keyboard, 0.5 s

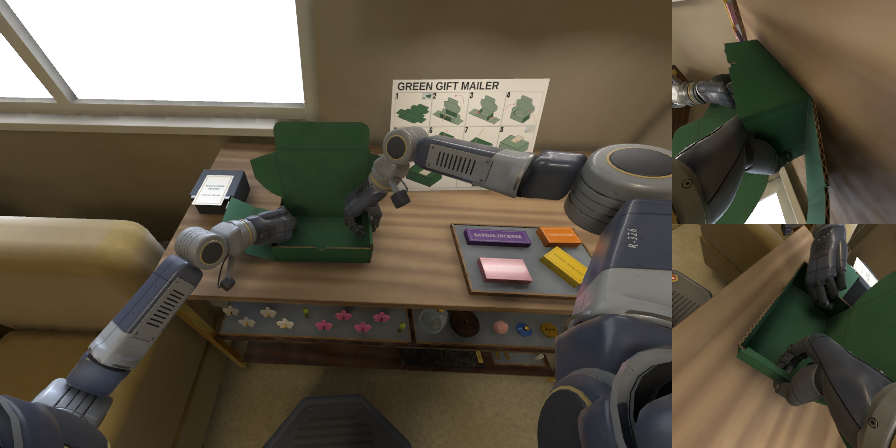R 78 518 418, 27 96 -2, -96 27 1, 10, tips 16 35 123, 24 60 125, 6 60 124, -10 42 61, -22 40 55. L -143 520 449, -5 49 87, -100 -9 -1, 0, tips 14 -42 124, 25 -54 125, 5 -53 124, -10 -43 56, -22 -42 51. Base. Head -3 50. Camera 558, 0 77 64, 100 0 0

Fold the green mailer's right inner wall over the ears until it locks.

R> d1 r2 s1 j7 x10 thumb 1 8 -4 index -1 -4 -1 middle 0 -3 -2 ring 0 0 -1 little 0 0 -1 L> thumb -1 0 0 index -1 1 0 middle 0 -1 1
